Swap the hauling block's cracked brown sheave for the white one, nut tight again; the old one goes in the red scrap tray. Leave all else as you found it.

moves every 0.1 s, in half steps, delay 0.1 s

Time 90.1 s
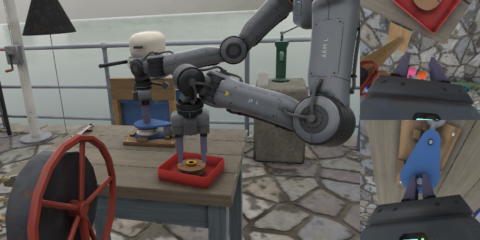C517 R458602588500600500506500400016e544534568 L500593463500600500600500494051e563553414

R496502501500606500500
R496502501500606500500
R496502501500606502500
R496502501500608502500
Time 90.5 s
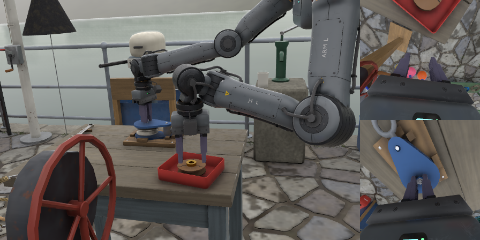C517 R458603587500600500432500427016e538528565 L499593463500600500600500494051e563553414

R498502500500608500500
R498502500500606500500
R498502500500606500500
R498502502500608500500
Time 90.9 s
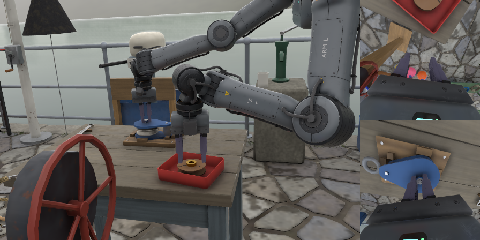C517 R458603587500600500400500499016e533521563 L499593463500600500600500494051e563553414

R498502502500608500500
R500502500500606500500
R500502500500606500500
R500502500500606500500
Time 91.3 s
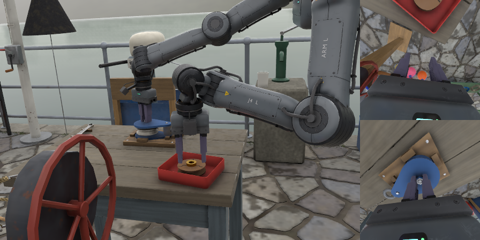C517 R458603587500600500431500572016e529515564 L499593463500600500600500494051e563553414

R500502500500606500500
R500502500500606500500
R500502500500598500511
R500502500500562500500
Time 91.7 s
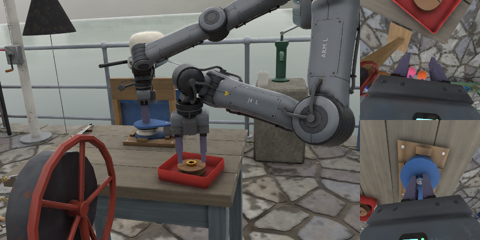C517 R458603588500600500504500600016e527511565 L499593463500600500600500494051e563553414

hold
hold
hold
hold
R500500500500492500500
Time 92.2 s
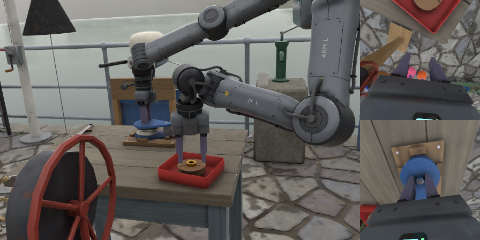C517 R458603588500600500522500598027e527510566 L499593463500600500600500494051e563553414

R500500500500454500500
R500500498500412500500
R500500500500394500500
R500502500500390500500
